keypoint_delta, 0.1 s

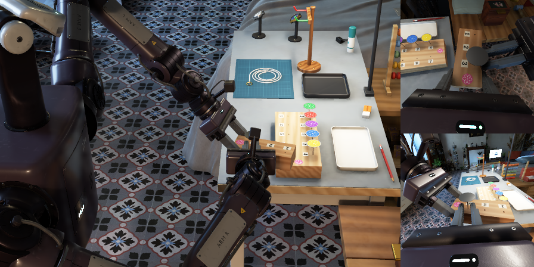R 95 847 1263, 8 21 97, 100 1 -9, 14. L 79 875 1303, 65 72 -23, -33 0 -94, 60. Camera 1014, -2 54 84, 100 4 0

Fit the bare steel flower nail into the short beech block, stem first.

R501500513506499500497499500 L500500500503499509497499491
